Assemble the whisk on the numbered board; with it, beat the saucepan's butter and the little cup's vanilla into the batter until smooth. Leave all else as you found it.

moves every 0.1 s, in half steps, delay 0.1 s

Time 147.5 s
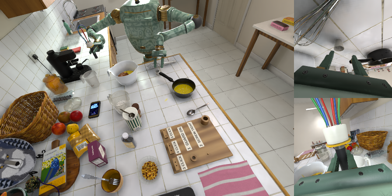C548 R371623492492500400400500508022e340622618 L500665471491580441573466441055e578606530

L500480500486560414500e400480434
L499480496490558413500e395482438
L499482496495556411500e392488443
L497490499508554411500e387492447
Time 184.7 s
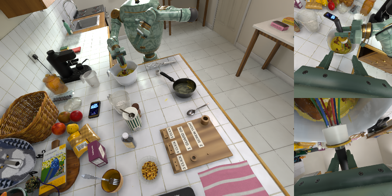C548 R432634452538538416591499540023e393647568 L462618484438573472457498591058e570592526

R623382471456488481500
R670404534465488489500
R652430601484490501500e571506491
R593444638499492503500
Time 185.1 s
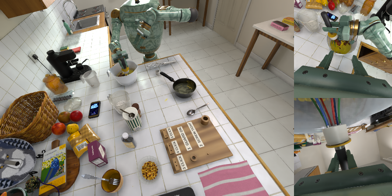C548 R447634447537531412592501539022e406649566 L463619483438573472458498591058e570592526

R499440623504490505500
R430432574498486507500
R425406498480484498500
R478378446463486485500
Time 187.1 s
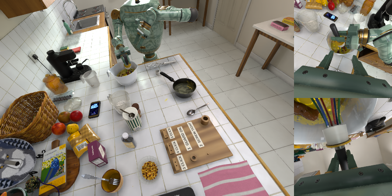C548 R437636458536540416592499539022e404655571 L463618484438573472458498591058e570592526

R486370439458488489500
R585368459451492485500
R647388512457492491500
R644418583475494502500
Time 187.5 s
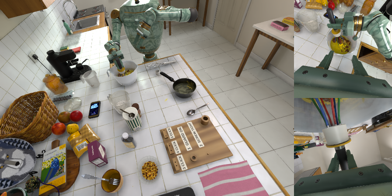C548 R441632443538528412592500540022e410648565 L462619483438573472457498590058e569592526

R599436631493494504500e521510506
R508436626500492506500e454494501
R427434584500490506500
R411410506482486502500
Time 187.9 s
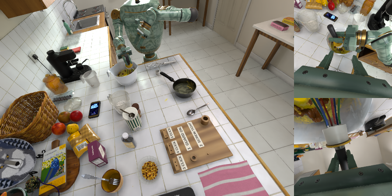C548 R440636459535540415592500538022e406655571 L463618484438573472458498591058e570592526

R452376446463486489500
R545366447453490484500
R635376487453492486500
R654406556468492500500
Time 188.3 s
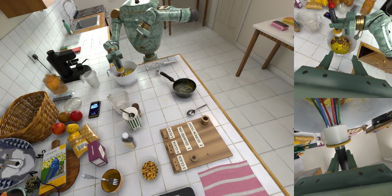C548 R438632443539528412592499540022e407647565 L462619483438573472457498590058e570592526

R624430619489494504500
R544440633499492504500
R451438605503490508500e447488494
R408422541491490503500
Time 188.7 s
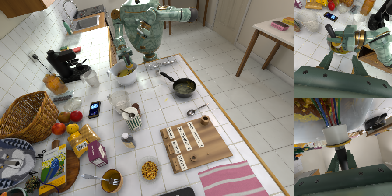C548 R443636458535539415592500538022e410656571 L463618484438573472458498591058e570592526

R427390470470488498500
R490366440456490489500
R584368461451492487500
R648388514457492491500
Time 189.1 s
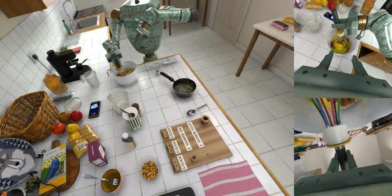C548 R434632444539530413592499540022e406647565 L462619483438573472457498590058e570592526

R646418584477492499500e551488487
R601436631495494504500e514508504
R506436625500492506500
R425434584499490504500
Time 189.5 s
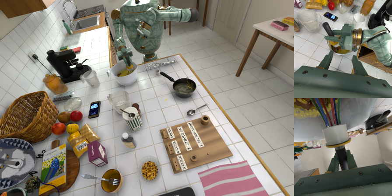C548 R447636457535537414593500538022e412655570 L463618484438573472458498591058e570592526

R410408507482488502500
R448374446461488492500
R545366445453490486500
R632378485453492486500
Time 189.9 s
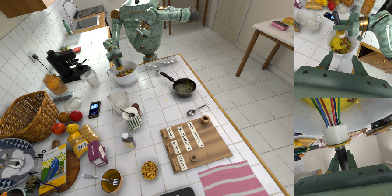C548 R432632445539532413591499540022e403648566 L462618483438573472457498590058e570592526

R654406556468492498500
R625430621489494504500
R545438635499492504500e480504504
R451436607502490506500
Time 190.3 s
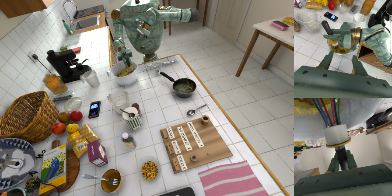C548 R449635455536535413592500538022e413655570 L463618484438573472458498591058e570592526

R407420537491488503500
R429388465469486496500
R500374449456490489500
R585386495454492490500
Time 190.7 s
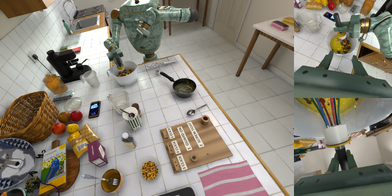C548 R430633447538534414591499540022e401649567 L462618483438573472457498590058e570592526

R620398536460492494500
R594396549
hold
hold
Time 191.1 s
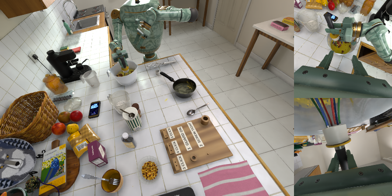C548 R441632447538527411592501539022e409651567 L463618484438573472458498591058e570592526

hold
R538396544473490496500
hold
R537398542
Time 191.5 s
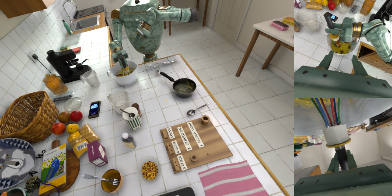C548 R441632447538527411592500539022e409651567 L463618484438573472458498591058e570592526

hold
hold
R517406551484490501500
R501418567492490507500
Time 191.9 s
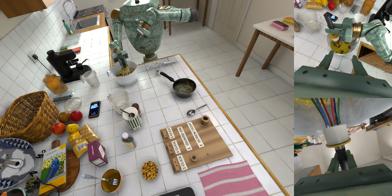C548 R441633447538527411592500539022e409651567 L462618483438573472458498591058e570592526

R504432600501492508500
R527440618501492508500
R561420564484490501500
R581396490463488491500
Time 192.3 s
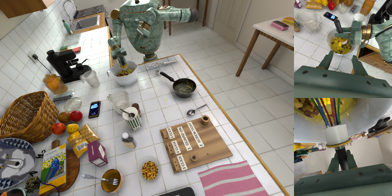C548 R439636458536539415592500539023e405655571 L462618484438573472458498591058e570592526

R564378445455488486500
R532374443456490481500
R499394503472492492500
R487424582490494508500
